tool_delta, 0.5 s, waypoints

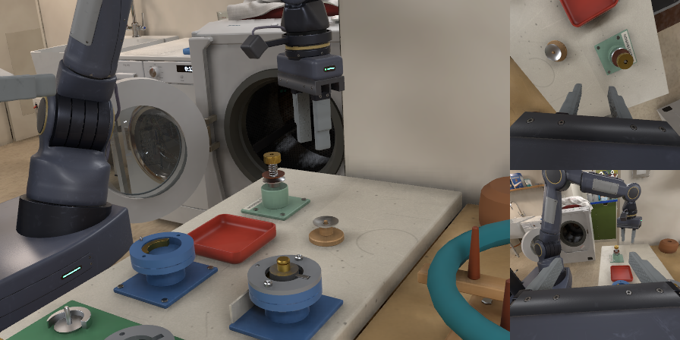R -263 94 604, 45 15 88, 89 3 -46, 110. L 64 253 865, 1 100 -1, -42 1 91, 42. Camera 368, -3 32 95, 100 8 0

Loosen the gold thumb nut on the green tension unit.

R500500500 L515515497499500635500
